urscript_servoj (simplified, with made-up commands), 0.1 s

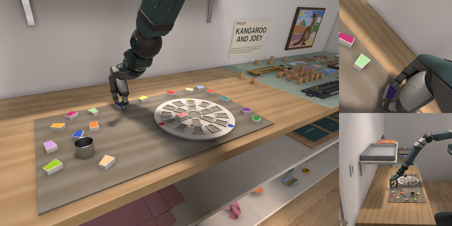R joints -13 86 61 -6 3, 720 175 25, 2 4 -100, 98 19 2, 16, tips 15 24 124, 15 66 126, 6 43 74. Torso joints 860. Base. Camera 134 352 318, 74 -46 -48, -51 -86 4
servoj([-0.2351, 1.5029, 1.0730, -0.1058, 0.0553])
rq_move(214)
set_thumb([0.015, 0.024, 0.124])
set_index([0.015, 0.066, 0.126])
set_middle([0.006, 0.043, 0.074])
set_torso([0.860])
set_base([0.000, 0.000, 0.0000])

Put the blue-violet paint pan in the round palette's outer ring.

servoj([-0.2316, 1.5044, 1.0796, -0.1196, 0.1056])
rq_move(253)
set_thumb([0.015, 0.028, 0.123])
set_index([0.016, 0.062, 0.124])
set_middle([0.006, 0.043, 0.072])
set_base([0.000, 0.000, 0.0003])
